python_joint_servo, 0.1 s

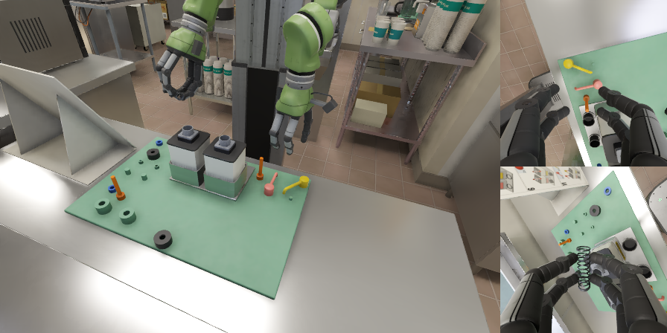R joints -27 -53 81 90 112 125 14, 418 -137 1074, 42 -24 -88, -68 56 -47, 15, tips 18 -15 146, 18 16 146, -18 16 146, -18 -15 146. L joints -4 -36 85 57 130 134 -68, 435 177 994, 0 0 -100, 93 -38 0, 59, tips 18 29 147, 18 -46 152, -18 -30 147, -18 30 146. Torso joints 832. Base. Camera 978 198 1353, -75 -17 -64, -25 97 4
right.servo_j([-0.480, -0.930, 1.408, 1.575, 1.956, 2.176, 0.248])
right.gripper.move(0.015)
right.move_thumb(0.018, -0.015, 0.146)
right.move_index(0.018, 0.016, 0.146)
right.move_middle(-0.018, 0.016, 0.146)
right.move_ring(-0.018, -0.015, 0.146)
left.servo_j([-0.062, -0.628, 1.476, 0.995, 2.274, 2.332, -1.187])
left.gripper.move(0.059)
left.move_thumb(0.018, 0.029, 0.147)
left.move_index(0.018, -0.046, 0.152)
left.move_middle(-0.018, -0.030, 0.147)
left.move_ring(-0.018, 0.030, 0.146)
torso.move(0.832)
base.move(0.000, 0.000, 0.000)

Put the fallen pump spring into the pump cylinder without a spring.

right.servo_j([-0.545, -0.951, 1.381, 1.599, 1.920, 2.094, 0.212])
right.gripper.move(0.001)
right.move_thumb(0.018, -0.009, 0.144)
right.move_index(0.018, 0.007, 0.143)
right.move_middle(-0.018, 0.005, 0.142)
right.move_ring(-0.018, -0.004, 0.141)
left.move_thumb(0.018, 0.030, 0.146)
left.move_middle(-0.018, -0.029, 0.147)
left.move_ring(-0.018, 0.029, 0.147)
